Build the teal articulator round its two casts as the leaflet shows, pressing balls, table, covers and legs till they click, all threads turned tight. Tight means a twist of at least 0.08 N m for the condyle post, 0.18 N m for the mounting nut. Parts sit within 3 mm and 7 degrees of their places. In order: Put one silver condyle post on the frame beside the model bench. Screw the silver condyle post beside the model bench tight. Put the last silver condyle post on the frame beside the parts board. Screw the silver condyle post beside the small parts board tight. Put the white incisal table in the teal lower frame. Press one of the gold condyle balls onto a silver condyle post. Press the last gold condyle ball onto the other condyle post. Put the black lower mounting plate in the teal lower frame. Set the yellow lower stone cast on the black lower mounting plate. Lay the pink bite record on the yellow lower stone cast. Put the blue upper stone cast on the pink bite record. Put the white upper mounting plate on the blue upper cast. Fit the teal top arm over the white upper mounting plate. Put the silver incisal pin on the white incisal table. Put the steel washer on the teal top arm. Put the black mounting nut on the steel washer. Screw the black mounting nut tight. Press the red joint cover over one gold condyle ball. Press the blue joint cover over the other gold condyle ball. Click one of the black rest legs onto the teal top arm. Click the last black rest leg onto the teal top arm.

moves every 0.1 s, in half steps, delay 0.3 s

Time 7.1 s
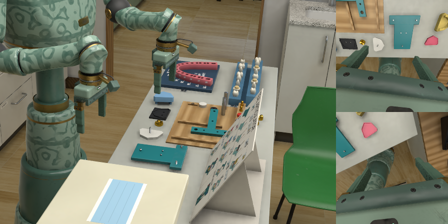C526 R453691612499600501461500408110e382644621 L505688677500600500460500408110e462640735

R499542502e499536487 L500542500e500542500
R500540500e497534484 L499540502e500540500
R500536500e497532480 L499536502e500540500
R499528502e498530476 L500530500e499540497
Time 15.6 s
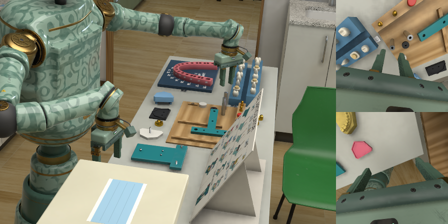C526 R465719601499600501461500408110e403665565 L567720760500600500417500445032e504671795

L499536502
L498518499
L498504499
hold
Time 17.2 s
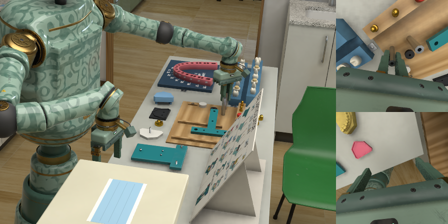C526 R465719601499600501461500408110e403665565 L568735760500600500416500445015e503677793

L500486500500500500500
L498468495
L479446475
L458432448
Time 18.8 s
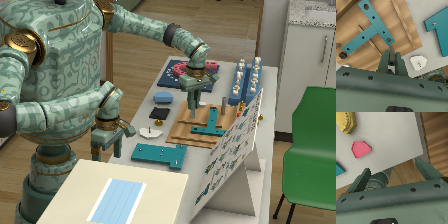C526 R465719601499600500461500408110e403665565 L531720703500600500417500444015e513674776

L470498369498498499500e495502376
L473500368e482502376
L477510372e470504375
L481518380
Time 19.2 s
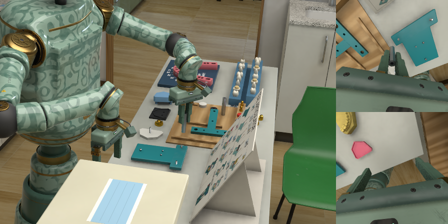C526 R465719601499600500461500408110e403665565 L522720676499600501417500444015e516675750

L487532416
L493540455
L499528485
hold
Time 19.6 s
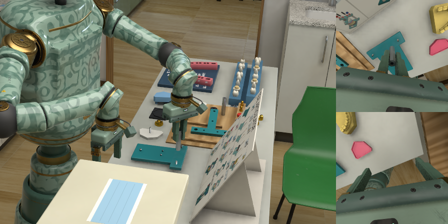C526 R465719601499600501461500408110e403665565 L517724647499600501418500443015e508676719

hold
hold
hold
hold
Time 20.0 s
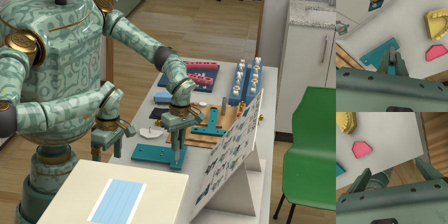C526 R465719601499600501461500408110e403665565 L517727645500600500418500443015e506678717

L499500502
L499500502
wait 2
L499502502
L499504502
L499508502
L499510502
L499510502
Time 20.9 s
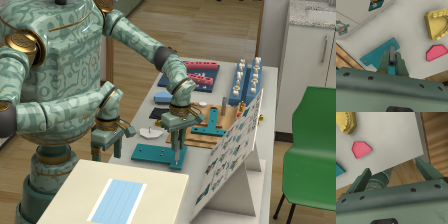C526 R465719601499600501461500408110e403665565 L517728646500600500418500443015e507678717

L499508502
L500508500
L500508500
L500506500
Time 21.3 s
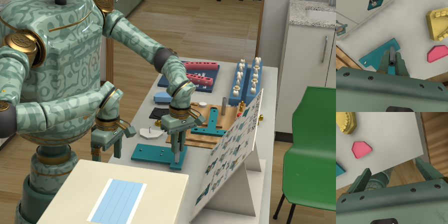C526 R465719601499600501461500408110e403665565 L517730646500600500418500443015e506679718

L500498500
hold
hold
hold
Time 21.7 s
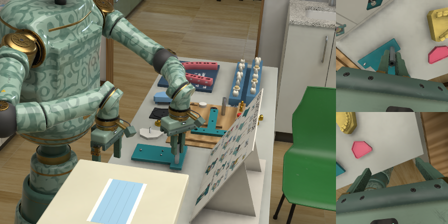C526 R465719601499600500461500408110e403665565 L517731646500600500418500443015e506680718

hold
hold
L498502499500548500500
L498504499500598500500
L500506500500616500500
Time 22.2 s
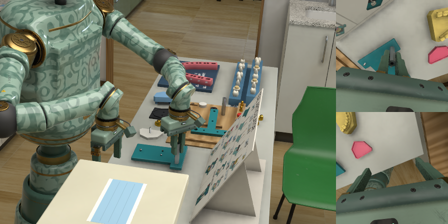C526 R465719601499600501461500408110e403665565 L517731646500600500418500443015e506680718

L500506500500618500500
L500506500500618500500
L500506500500616500500
L500506500500616500500
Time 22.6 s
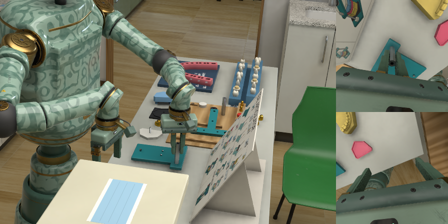C526 R465719601499600500461500408110e403665565 L517731646500600500400500497015e505681717

L500506500500618500500
L500506500500618500500
L500506500500616500500
L500506500500620500500
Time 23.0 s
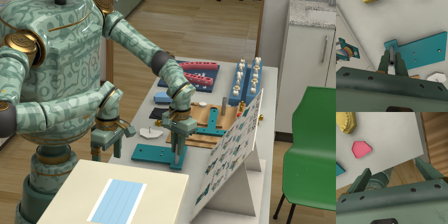C526 R465719601499600501461500408110e403665565 L517731646499600500434500575015e504682717

L498506499498620499500
L498506499498618499500
L500506500500618500500
L500506500498618499500
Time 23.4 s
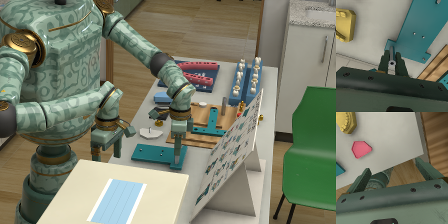C526 R465719601499600501461500408110e403665565 L517731646499600500517500599015e503683716

L500506500498616499500
L500506500500616500500
L498506499500610500500
L500504500498568499500
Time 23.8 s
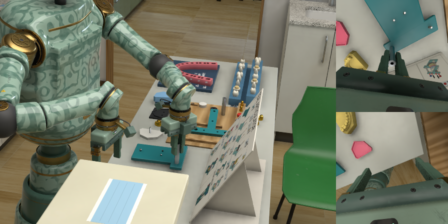C526 R465719601499600501461500408110e403665565 L517731646500600500587500549015e503684716

L500500500498524499513
hold
L500500500500502500500
hold
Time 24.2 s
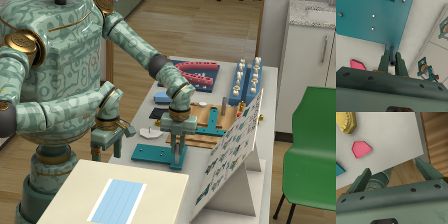C526 R465719601499600501461500408110e403665565 L517731646500600500598500480015e502685716

hold
hold
hold
hold
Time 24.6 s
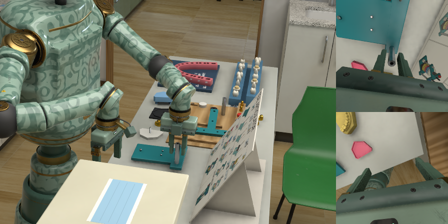C526 R465719601499600501461500408110e403665565 L517731646500600500597500477028e502685716

L497500501
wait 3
L499498502500450500500
L499498502500400500500
L500498500500386500500e500500500
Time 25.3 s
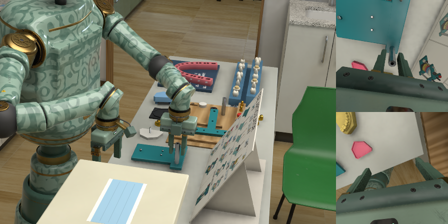C526 R465719601499600501461500408110e403665565 L517732646500600500597500477028e502685716

L500500500500384500500
L500500500500382500500
L499498502500382500500
L499498502500382500500
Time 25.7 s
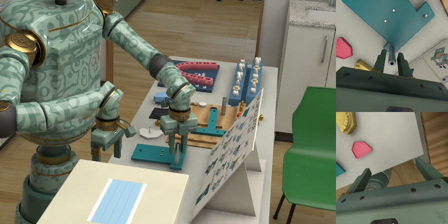C526 R465719601499600501461500408110e403665565 L517732646500600500584500554028e502685716

L499500502500382500500
L500500500500382500500
L500498500500384500500
L499498502500382500500
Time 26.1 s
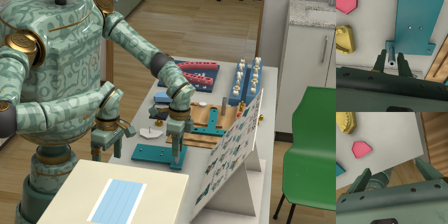C526 R465719601499600501461500408110e403665565 L517731646500600500522500598028e503684717

L499500502500382500500
L497500501500382500500
L498498499500382500500e500496500
L500498500500382500500
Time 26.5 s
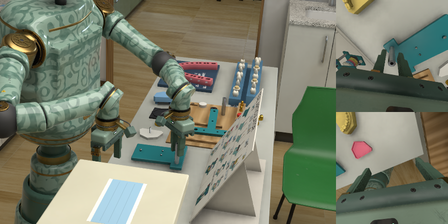C526 R465719601499600501461500408110e403665565 L517732646500600500439500579028e505682717

L499500502499384502500
L499500502499384502500
L498498499500382500500
L500498500500382500500
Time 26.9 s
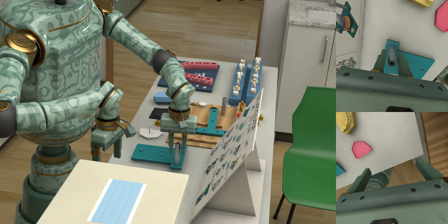C526 R465719601499600501461500408110e403665565 L517732646500600500400500502028e505681718

L500498500500382500500
L499500502500382500500
L499498502500382500500
L499498502499382502500
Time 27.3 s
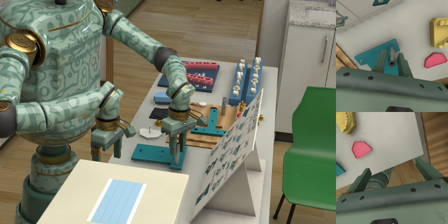C526 R465719601499600501461500408110e403665565 L517732646500600500444500417028e507678718

L498500499499386502500
L500498500500414500500
L500498500500442500500
L499500502500472500500
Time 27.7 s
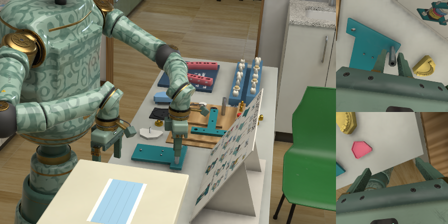C526 R465719601499600501461500408110e403665565 L517732646499600500518500402028e508676718

L497500501500492500500
hold
hold
L500498500498500499472
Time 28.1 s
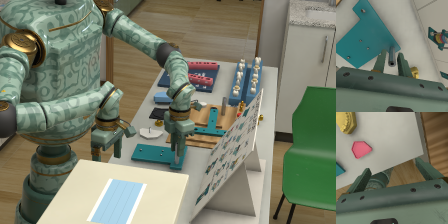C526 R465719601499600501461500408110e403665565 L517732646500600500553500415028e508674718

hold
L500500500500500500500
hold
L500500500500508500500
L499502502500548500500
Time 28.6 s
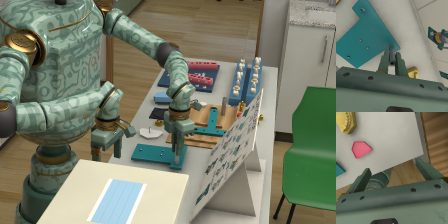C526 R465719601499600501461500408110e403665565 L517731646500600500553500415015e509674718

L499504502500588500500
L499506502500608500500e492522499
L499506502500614500500
L500506500500614500500
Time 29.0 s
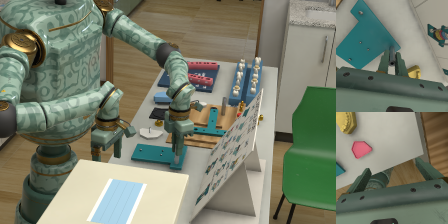C526 R465719601499600501461500408110e403665565 L517731646500600500540500408015e508674718

L500506500500614500500
L500506500500612500500
L499506502500614500500
L499506502498614499500
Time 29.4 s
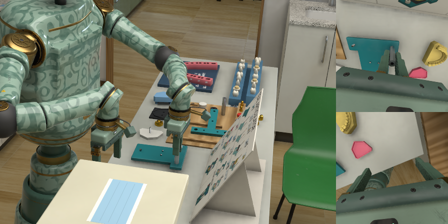C526 R465719601499600501461500408110e403665565 L517732646499600500450500413015e507678718

L500506500500612500500
L500506500500612500500
L499506502498614499500
L499506502500612500500
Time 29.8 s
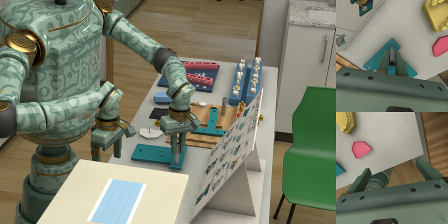C526 R465719601499600501461500408110e403665565 L517732646500600500404500470015e506679718

L499506502500614500500
L497506501500612500500
L497506501500614500500
L497506501500612500500
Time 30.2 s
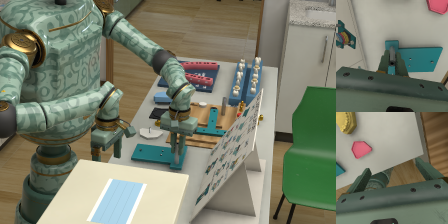C526 R465719601499600501461500408110e403665565 L517732646500600500414500551015e505681717

L497506501500612500500
L499506502500612500500
L499506504500614500500
L499506504500614500500
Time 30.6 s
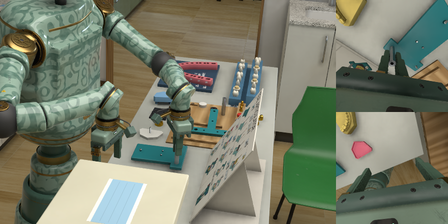C526 R465719601499600501461500408110e403665565 L517732646500600500482500598015e504682717

L499506504500612500500
L499506504500614500500
L499506504500614500500
L499506504500612500500
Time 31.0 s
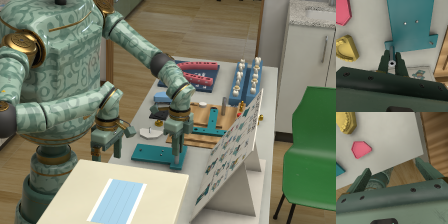C526 R465719601499600501461500408110e403665565 L517732646500600500561500579015e503684717

L499506504500606500500
L499504504500566500500
L499502504500524500513
hold
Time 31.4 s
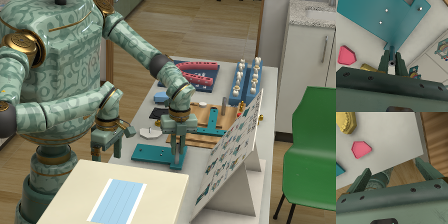C526 R465719601499600501461500408110e403665565 L517732646500600500600500507015e503685717

L499498502
hold
L500498500500490500500
L500500500500450500500e496502499
